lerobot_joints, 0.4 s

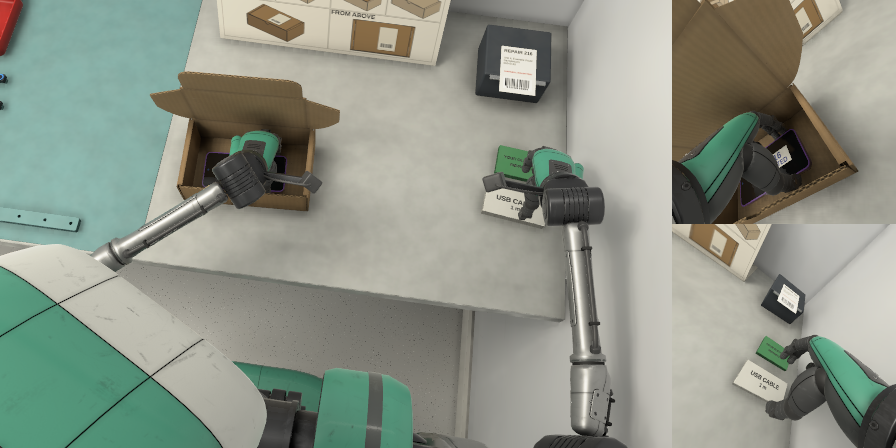R joints 5 58 -2 98 48 -58 18, 497 -450 888, 1 0 -100, 99 -14 1, 69, tips 15 5 124, 24 89 126, 6 89 125, -10 41 66, -22 39 60. L joints 31 10 -52 91 -2 -79 55, 497 -13 818, 0 0 -100, -100 -5 0, 64, tips 15 -8 124, 24 -88 126, 6 -87 125, -10 -43 56, -22 -42 51. Torso joints 306. Base. Camera 49 -169 1829, 34 2 -94, 14 -99 3
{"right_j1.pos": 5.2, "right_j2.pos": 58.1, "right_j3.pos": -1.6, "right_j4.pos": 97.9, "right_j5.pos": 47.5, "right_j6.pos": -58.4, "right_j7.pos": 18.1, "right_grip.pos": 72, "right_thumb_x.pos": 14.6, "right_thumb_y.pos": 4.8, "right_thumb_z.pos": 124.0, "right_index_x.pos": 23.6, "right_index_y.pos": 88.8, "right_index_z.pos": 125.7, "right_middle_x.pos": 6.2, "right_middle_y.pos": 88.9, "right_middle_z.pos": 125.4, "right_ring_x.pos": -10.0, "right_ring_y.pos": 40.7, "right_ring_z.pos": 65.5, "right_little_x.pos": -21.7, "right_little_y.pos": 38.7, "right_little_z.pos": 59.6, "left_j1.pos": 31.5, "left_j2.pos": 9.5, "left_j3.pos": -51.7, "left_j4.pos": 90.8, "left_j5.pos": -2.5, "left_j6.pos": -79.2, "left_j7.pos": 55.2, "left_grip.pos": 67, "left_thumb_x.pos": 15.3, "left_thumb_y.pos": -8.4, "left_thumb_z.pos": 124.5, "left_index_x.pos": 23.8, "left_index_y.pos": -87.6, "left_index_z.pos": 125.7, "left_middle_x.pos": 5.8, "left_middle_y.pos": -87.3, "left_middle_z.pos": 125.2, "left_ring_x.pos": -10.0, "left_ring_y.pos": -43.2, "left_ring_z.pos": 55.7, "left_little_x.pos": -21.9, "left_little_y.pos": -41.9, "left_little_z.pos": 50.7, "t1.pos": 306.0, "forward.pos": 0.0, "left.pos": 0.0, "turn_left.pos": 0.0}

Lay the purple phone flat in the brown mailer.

{"right_j1.pos": 5.3, "right_j2.pos": 58.1, "right_j3.pos": -1.7, "right_j4.pos": 97.8, "right_j5.pos": 47.5, "right_j6.pos": -58.4, "right_j7.pos": 18.0, "right_grip.pos": 72, "right_thumb_x.pos": 14.7, "right_thumb_y.pos": 4.6, "right_thumb_z.pos": 124.0, "right_index_x.pos": 23.6, "right_index_y.pos": 88.1, "right_index_z.pos": 125.7, "right_middle_x.pos": 6.1, "right_middle_y.pos": 89.4, "right_middle_z.pos": 125.3, "right_ring_x.pos": -10.1, "right_ring_y.pos": 40.8, "right_ring_z.pos": 65.2, "right_little_x.pos": -21.4, "right_little_y.pos": 38.6, "right_little_z.pos": 59.6, "left_j1.pos": 31.5, "left_j2.pos": 9.4, "left_j3.pos": -51.7, "left_j4.pos": 90.3, "left_j5.pos": -2.3, "left_j6.pos": -79.0, "left_j7.pos": 55.2, "left_grip.pos": 69, "left_thumb_x.pos": 15.2, "left_thumb_y.pos": -7.2, "left_thumb_z.pos": 124.5, "left_index_x.pos": 23.7, "left_index_y.pos": -89.6, "left_index_z.pos": 125.5, "left_middle_x.pos": 5.8, "left_middle_y.pos": -89.2, "left_middle_z.pos": 125.0, "left_ring_x.pos": -10.1, "left_ring_y.pos": -43.5, "left_ring_z.pos": 55.5, "left_little_x.pos": -21.1, "left_little_y.pos": -41.0, "left_little_z.pos": 51.4, "t1.pos": 305.9, "forward.pos": 0.0, "left.pos": 0.0, "turn_left.pos": 0.0}
